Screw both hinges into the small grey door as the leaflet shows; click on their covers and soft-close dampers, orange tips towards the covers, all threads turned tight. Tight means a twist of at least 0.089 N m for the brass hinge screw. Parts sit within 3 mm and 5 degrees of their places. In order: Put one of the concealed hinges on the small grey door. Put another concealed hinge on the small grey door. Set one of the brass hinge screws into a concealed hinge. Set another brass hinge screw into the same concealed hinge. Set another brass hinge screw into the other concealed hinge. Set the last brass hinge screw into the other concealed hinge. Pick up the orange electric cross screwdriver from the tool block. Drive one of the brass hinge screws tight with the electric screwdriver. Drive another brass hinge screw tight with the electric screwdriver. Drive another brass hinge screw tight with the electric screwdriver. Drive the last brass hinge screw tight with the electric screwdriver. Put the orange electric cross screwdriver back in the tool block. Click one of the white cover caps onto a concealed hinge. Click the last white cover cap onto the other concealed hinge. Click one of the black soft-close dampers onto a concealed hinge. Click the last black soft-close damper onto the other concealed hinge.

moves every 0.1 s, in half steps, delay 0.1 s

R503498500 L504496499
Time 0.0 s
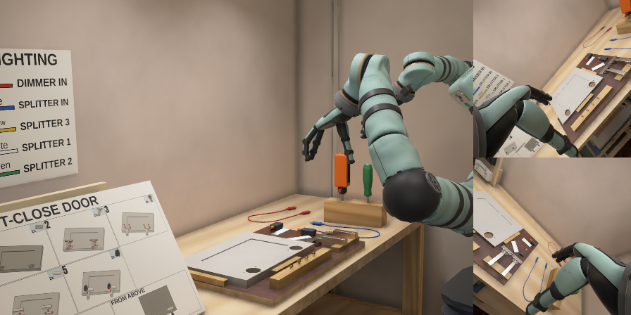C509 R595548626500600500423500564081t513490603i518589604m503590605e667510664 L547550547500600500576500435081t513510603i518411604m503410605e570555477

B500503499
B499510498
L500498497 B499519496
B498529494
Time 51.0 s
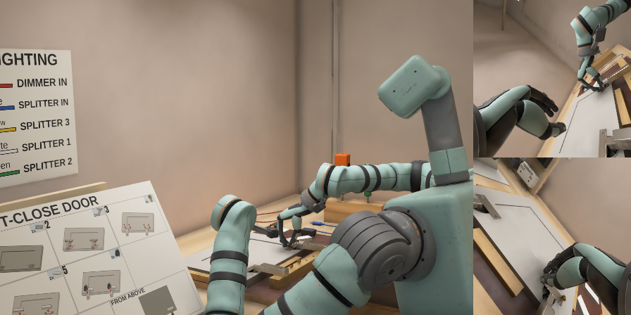C509 R530613598494600503412493547002t513532605i518547605m504547606e621575618 L499594561501579561498561421022t513478604i518444605m504443606e494626466

hold
R502498499
R503500500
hold
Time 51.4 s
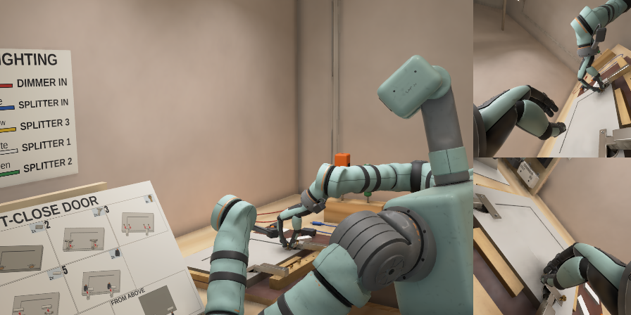C509 R530613598494600503412493547002t513532605i518546605m504547606e621575618 L499593561501579561498561421022t513478604i518444605m504443606e494626466

R502500499
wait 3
Rt500502500m500499500
Rt499500500i500499500m500499500
Rt500499500i500501500m500501500
Rt500498500i500502500m500502500
Rt500498500i500503500m500503500
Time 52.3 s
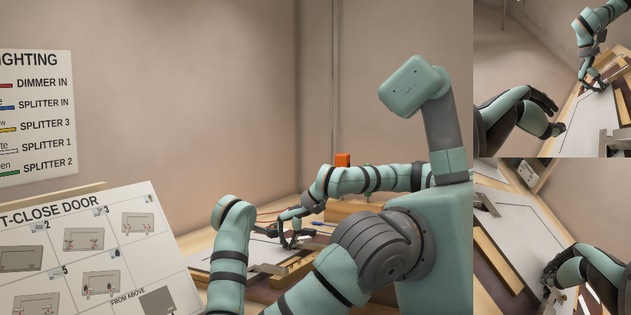C509 R530613598493600503412493547004t513531605i518547605m504548606e621576618 L499594561501579561498561421022t513478604i518444605m504443606e494626466

Rt500497500i500504500m500503500
Rt500494499i500506500m500506499
Rt500495499m500504499
Ri500503500
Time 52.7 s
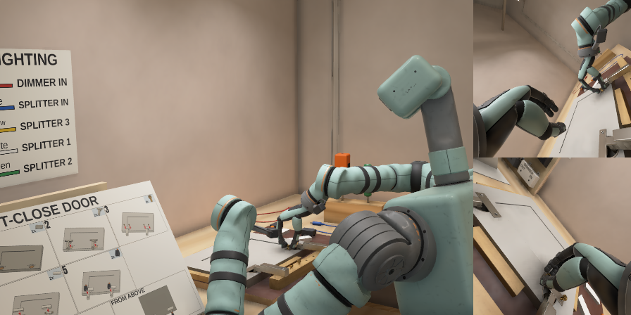C509 R530613598493600503412493547011t513528605i518551605m503551606e621576618 L499593561501579561498561421022t513478604i518444605m504443606e494626466

Rt500499500
hold
hold
R502480496 L494492485500502500500
R503466490500498500500 L487486470500504500500
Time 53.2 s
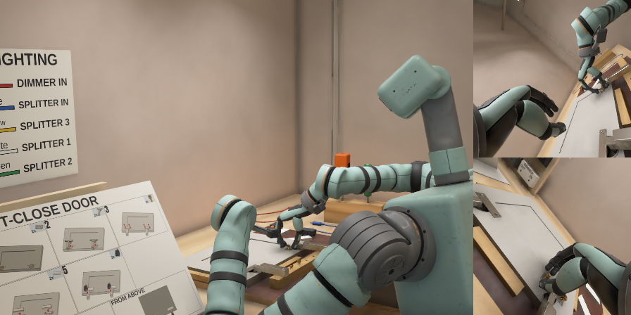C509 R530613598493600503412493547016t513525605i518554605m503554605e621576618 L499593561501579561498561421022t513478604i518444605m504443606e494626466

R505462469500488500500 L482480454503508500500
R507466447500476500500 L476476441503510500500e492486450
R508478428500466500500 L468472427503512500500e494484443
R510492420499460498500 L464472420502514499500e497482436
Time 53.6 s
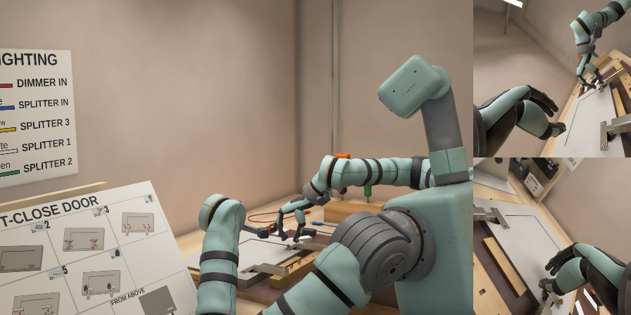C509 R531606590493600503407493535016t513525605i518554605m503554605e620572618 L494589550505578562493562422022t513478604i518444605m504443606e491622453

R510496424499462498500 L464476420502512499500e504484439
R511498432500468500500 L466484424502510499500e509492447
R509498443500474500500 L470496433502508499500
R507498454500478500500 L474506442500506500500
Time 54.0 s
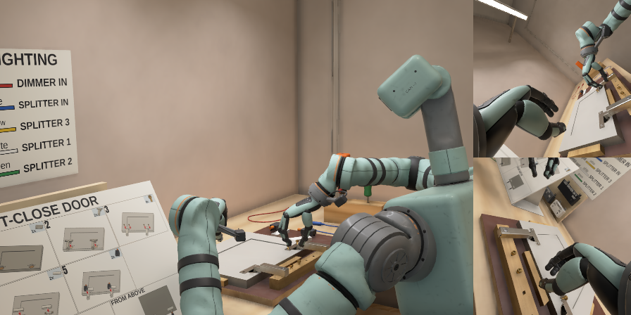C509 R532606574493600501401493509016t513525605i518554605m503554605e616573617 L486585533511577563487564424022t513478604i518444605m504443606e493620441

R506496467498482501500 L480512453500504500500
R506498477497488500500 L488516465
R505498487499494498500 L492516474
L495512482
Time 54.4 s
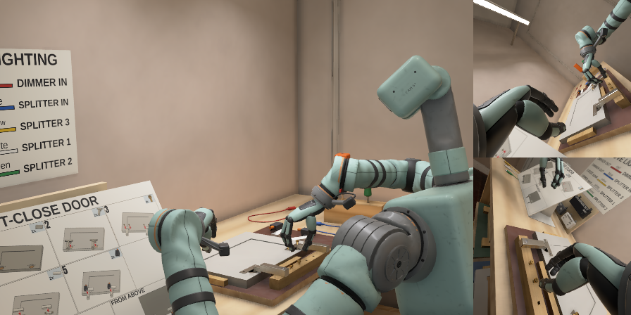C509 R533606568493600500400493498016t513525605i518554605m503554605e615574617 L482588524512576563486565425022t513478604i518444605m504443606e497622436

L499506491
hold
hold
hold
hold
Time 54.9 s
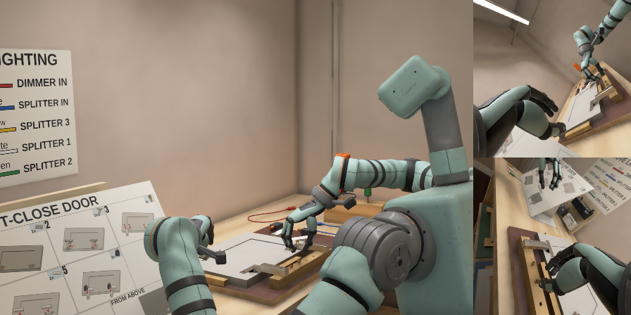C509 R533606567494600500400494497016t513525605i518554605m503554605e615573617 L481590522513577563486564425022t513478604i518444605m504443606e499623434

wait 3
R502510499
R503522498
R504524499 L503496500
R504522499
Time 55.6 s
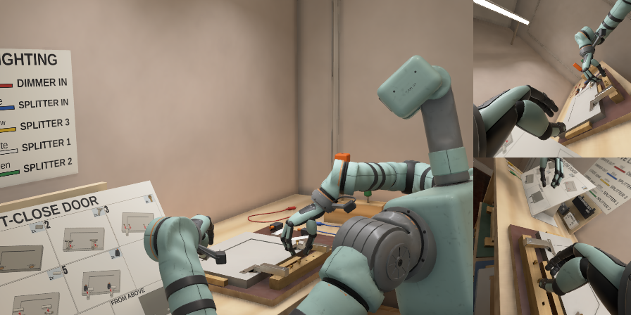C509 R533609567494600500400494497016t513525605i518554605m503554605e615576617 L481590522513577563486564425022t513478604i518444605m504443606e498623434

R503518498
R503512498
hold
hold
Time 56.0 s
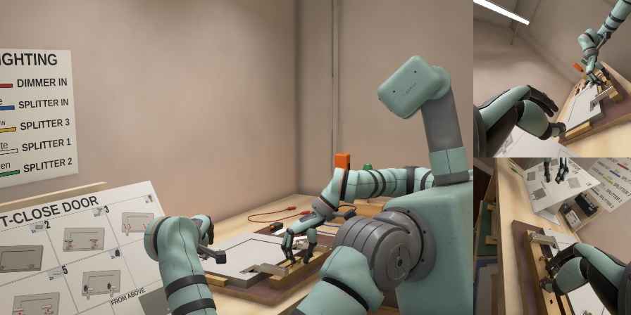C509 R533613567494600500400494497016t513525605i518554605m503554605e615579617 L481590522513577563486564425022t513478604i518444605m504443606e498623434

hold
Rt500506500i500495500m500496500
hold
Rt500506500i500494500m500495500
Rt500506500i500494500m500495500
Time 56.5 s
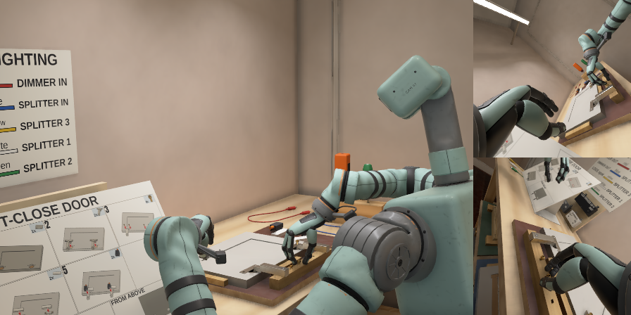C509 R533613567494600500400494497010t513528605i518551606m503551605e615579617 L481590522513577563486564425022t513478604i518444605m504443606e498623434

Rt500505500i500494500m500495500
Ri500494500m500497500
Rt500503498i500498499m500500499
Ri500500499m500500499
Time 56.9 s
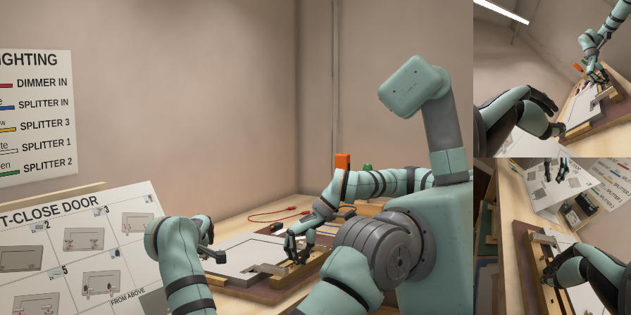C509 R533613567494600500400494497002t513532605i518545606m503547606e615579617 L481590522513577563486564425022t513478604i518444605m504443606e498623434

Ri500501499m500499499
Ri500504500 L504496499
Rt499504500i500503500m500496499
hold
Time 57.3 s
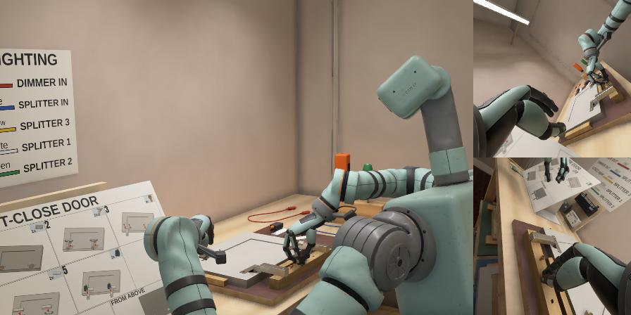C509 R533613567494600500400494497000t513533604i518541605m503549605e615579617 L481590522513577563486564425022t513478604i518444605m504443606e498623434

hold
hold
hold
R501484502
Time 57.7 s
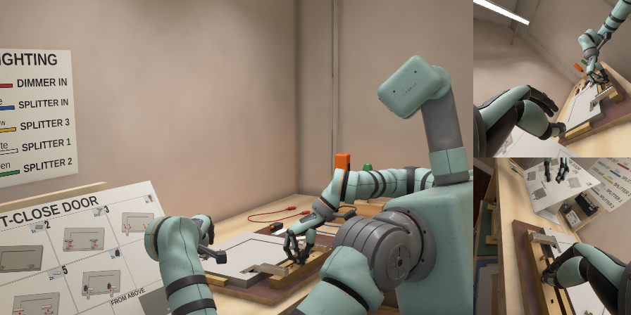C509 R533613567494600500400494497000t513533605i517541605m503548606e615579617 L481590522513577563486564425022t513478604i518444605m504443606e498623434

R497468500500498500500
R480462499500494500500
R460466501500490503500
R441478502500488503500
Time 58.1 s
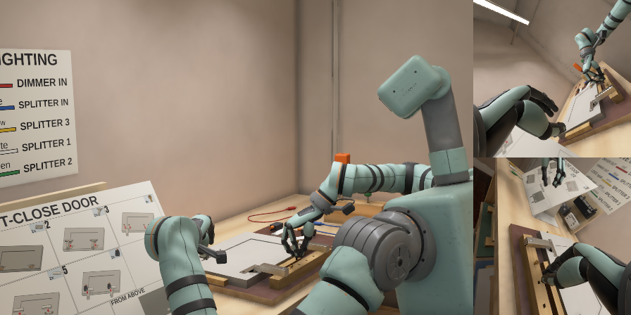C509 R530607567494600500400494494000t513533605i517541605m503548606e611575616 L482590522513577563486564425022t513478604i518444605m504443606e498623434

R429492503500486500500
R432498504500486500500
R442498504500486503500
R455502502500488503500
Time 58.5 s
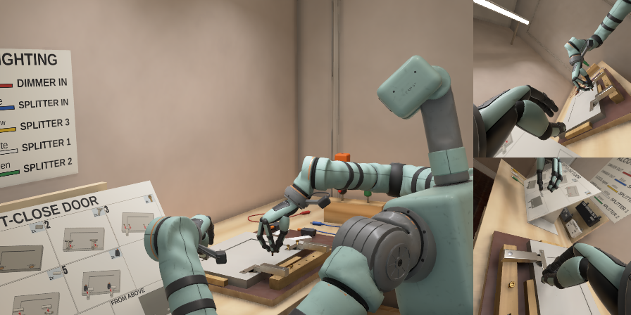C509 R516606568494600499401494485000t513533605i517541605m503548606e603576612 L481590522513577563486564425022t513478604i518444605m504443606e498623434

R467510501501492502500
R481514501
R494516502
R500510500
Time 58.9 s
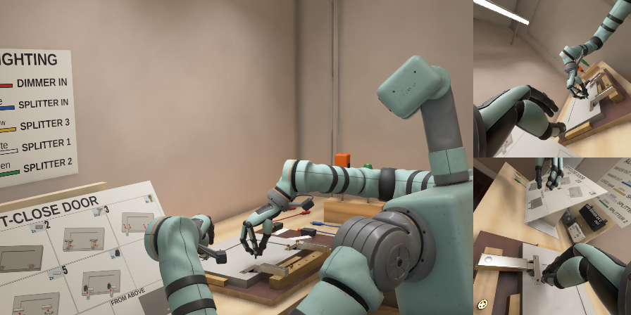C509 R508609568494600498403494478000t513533605i517541605m503548606e597579609 L481590522513577563486564425022t513478604i518444605m504443606e498623434

hold
hold
R504496499
R504496499501498502500
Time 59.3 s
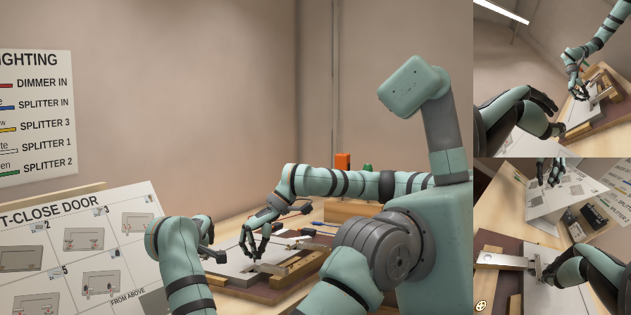C509 R508610568494600498403493479000t513533605i517541605m503548606e597579609 L481590522513577563486564425022t513478604i518444605m504443606e498623434

R503496500501488502500
R503498500498476501500
R504500502498462501500
R506500501500450500500e493524490
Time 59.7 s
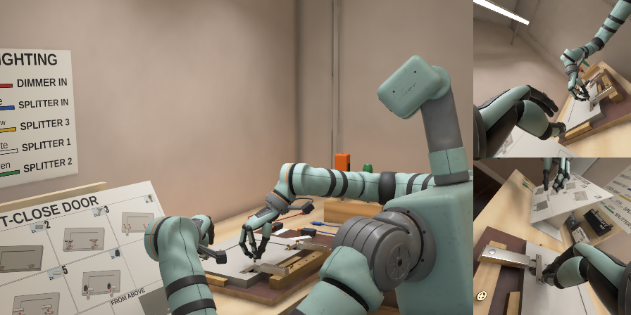C509 R508610568493600497406493466000t513533605i517541605m503548606e598581609 L481590522513577563486564425022t513478604i518444605m504443606e498623434

R506500501500448500500
R504500502500450500500
R503500500500458500500
R503500500500466500500
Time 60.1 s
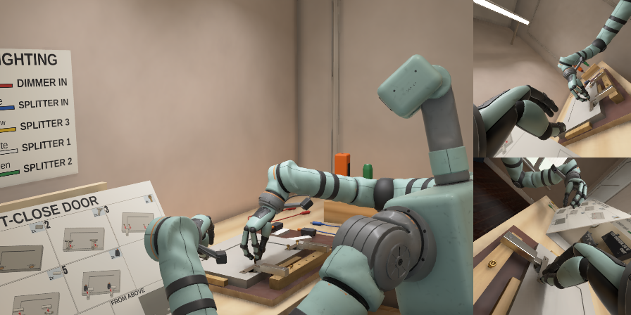C509 R508611568495600495428493431000t513533605i517542605m503548606e594585606 L481590522513577563486564425022t513478604i518444605m504443606e499623434

R503498500500474500500
R504498499500480500500
hold
hold
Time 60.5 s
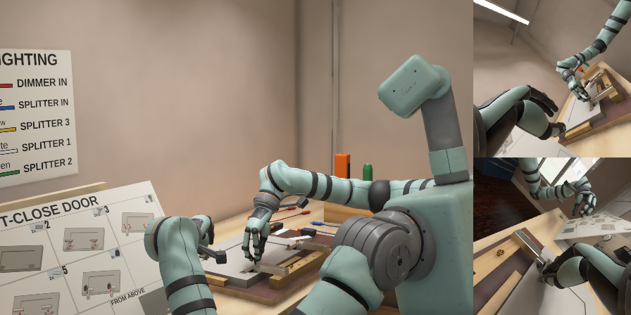C509 R508611568496600494439492421000t513533605i517542605m503548606e592585604 L481590522513577563486564425022t513478604i518444605m504443606e499623434

hold
hold
R502500499
hold
R504502499
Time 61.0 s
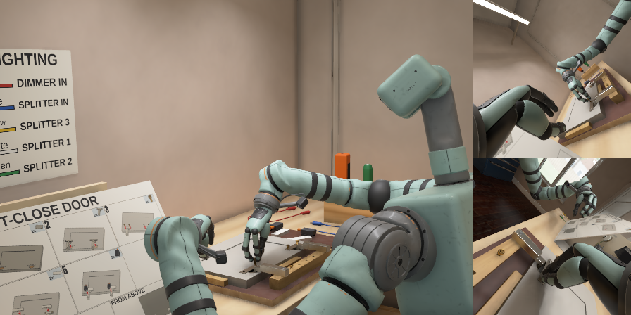C509 R508611568496600494439493421000t513533605i517542605m503548606e592585604 L481590522513577563486564425022t513478604i518444605m504443606e499623434

hold
R503500500
hold
hold
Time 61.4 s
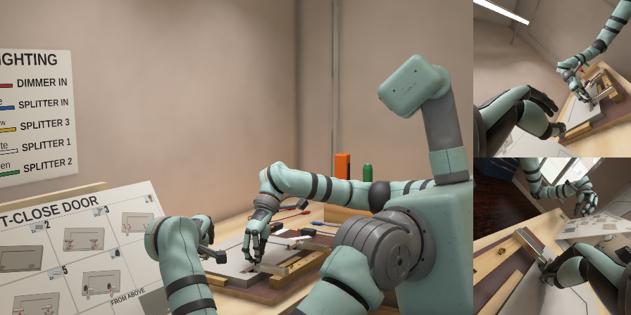C509 R508612569496600494439493421000t513533605i518542606m503548606e592586604 L481590522513577563486564425022t513478604i518444605m504443606e499623434

hold
hold
R503498498501500502500
R503500498
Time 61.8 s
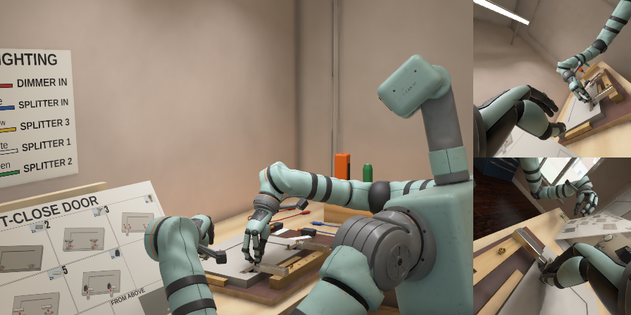C509 R508612568496600494439493421000t513533605i518542606m503548606e592586604 L481590522513577563486564425022t513478604i518444605m504443606e499623434

hold
hold
hold
R503498500
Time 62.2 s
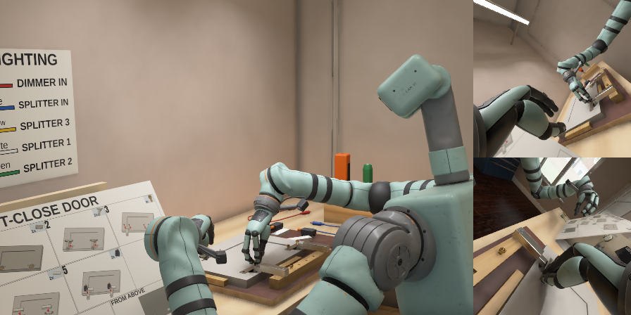C509 R508612568495600494439493421000t513533605i518542606m503548606e592586604 L481590522513577563486564425022t513478604i518444605m504443606e499623434

R503500500
hold
R503500500
hold
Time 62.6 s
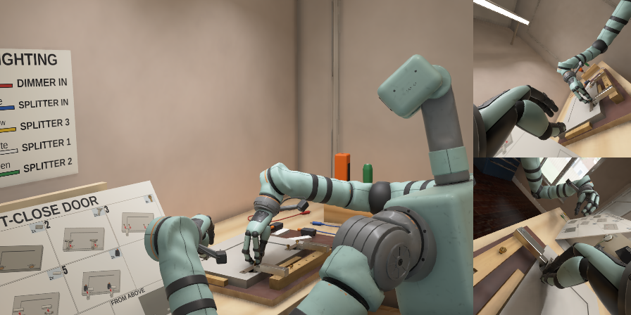C509 R508613568495600494439493421000t513533605i518543606m503548606e592586604 L481590522513577563486564425022t513478604i518444605m504443606e499623434

R503498500
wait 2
Rt499501499i500501500m500499499
Rt500499500i500501500m500499500
Rm500501500
Rt500498500i500503501m500502500
Rt500498500i500505501m500503500
Rt500497500i500505501m500503500
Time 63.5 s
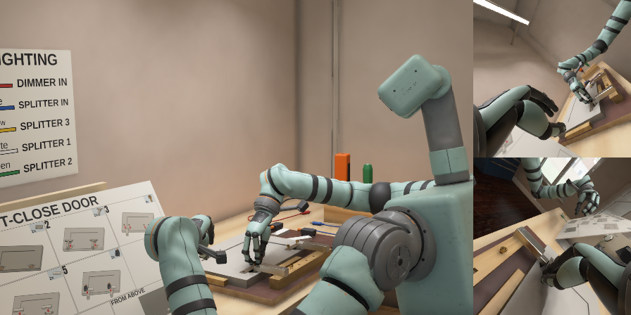C509 R509613568495600494439493421002t513532605i518543606m503550606e592587604 L481590522513577563486564425022t513478604i518444605m504443606e499623434

Rt500493500i500514500m500507500
Ri500515499m500505500
Ri500515497m501502499
R503496498500498500500i500503499m501499500
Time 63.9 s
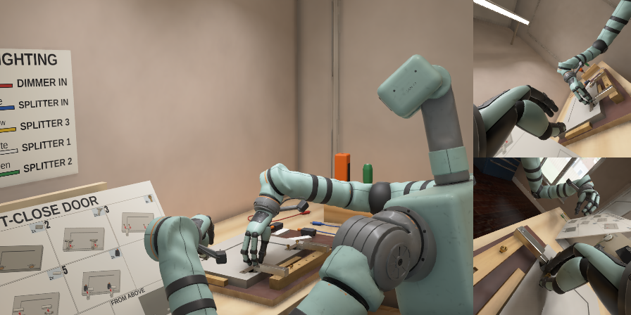C509 R508613569495600494439493421018t513525605i517557605m503555606e592587604 L481590522513577563486564425022t513478604i518444605m504443606e499623434

Ri500498501
R504496499500500500500i500495501m500499500
R503498500
Rt499500500
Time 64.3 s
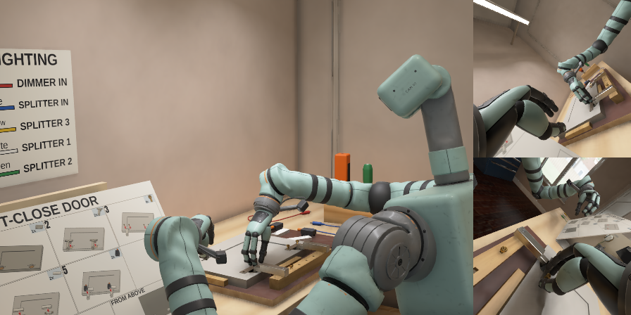C509 R509613568496600495440493421017t513525605i517555606m504554606e592587604 L481590522513577563486564425022t513478604i518444605m504443606e499623434

hold
hold
R506478498500502500500
R509460496500508500500
R525460490500528500500
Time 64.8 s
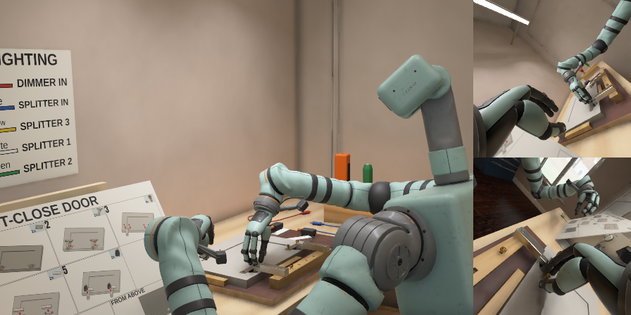C509 R509612568496600494439493421017t512525605i517554605m503554605e592586604 L481590522513577563486564425022t513478604i518444605m504443606e499623434

R540470484500548500500
R549482480500560500500
R553492478500562500500
R548496478498558501500
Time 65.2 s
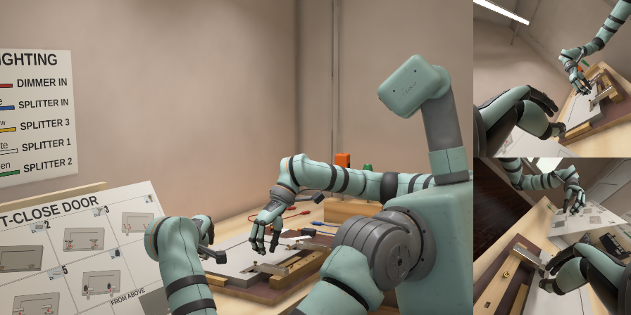C509 R516606565494600497417493445017t512525605i517554605m503554605e601580611 L481590522513577563486564425022t513478604i518444605m504443606e499623434

R541496481497552500500
R536498485499544498500
R531498488499536498500
R523498491499528498500
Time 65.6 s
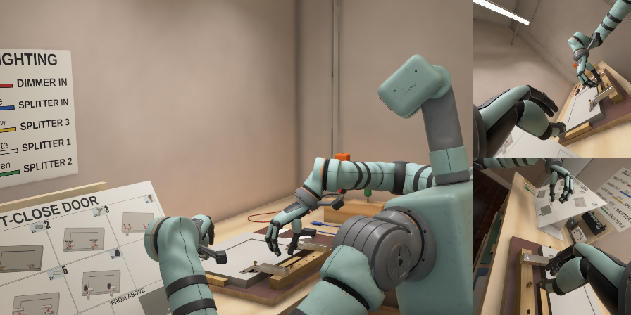C509 R525606561493600499402493481017t512525605i517554605m503554605e607574614 L481590522513576563486564425022t513478604i518444605m504443606e499623434

R517496493500520500500
hold
hold
hold
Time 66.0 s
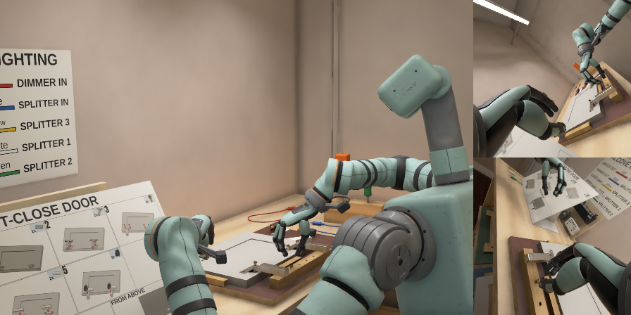C509 R528606560493600500400493496017t512525605i517554605m503554605e606571614 L481590522513577563486564425022t513478604i518444605m504443606e499623434

R503510498
R503522498
R504524499
R504522499
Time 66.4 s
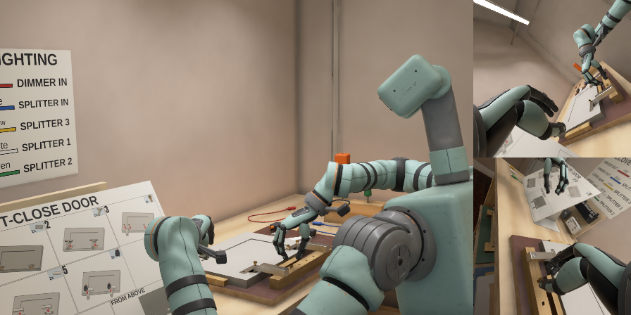C509 R528609560493600500400493496017t512525605i517554605m503554605e607574614 L481590522513577563486564425022t513478604i518444605m504443606e499623434

R502516499
R502512499
R503504500500502500500
hold
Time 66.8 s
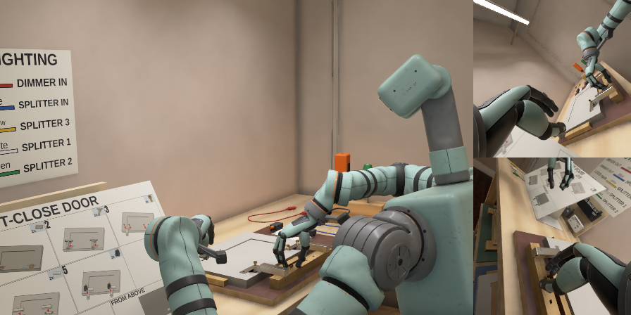C509 R528613560493600500400493496017t512525605i517554605m503554605e607576614 L481590522513577563486564425022t513478604i518444605m504443606e499623434

hold
R502498499t500504500i500497500m500497500
Rt500506500i500494500m500495500
Rt500507500m500495500
Rt500507500i500494500m500495500
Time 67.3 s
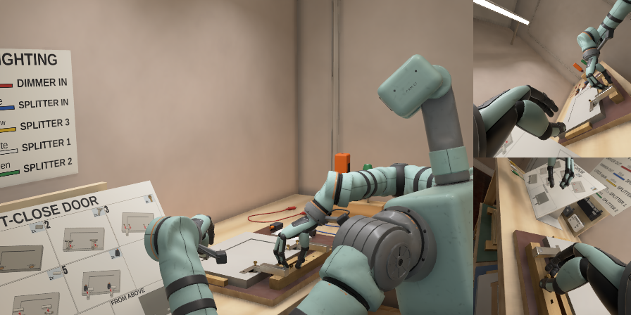C509 R528613560493600500400493497010t512528605i517550606m503551605e606576614 L481590522513577563486564425022t513478604i518444605m504443606e499623434

R503498500t500507499i500494500m500495500
Rt500507499i500494500m500495500
Rt500505498i500498499m500499499
Rt500505498m500499498
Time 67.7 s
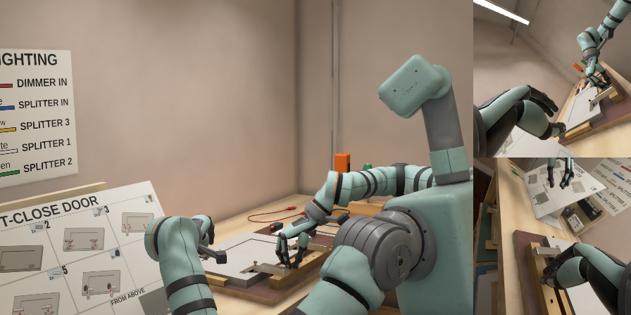C509 R528613560493600500400493497002t513532605i518545606m503547606e606576614 L481590522513577563486564425022t513478604i518444605m504443606e499623434

hold
hold
hold
hold
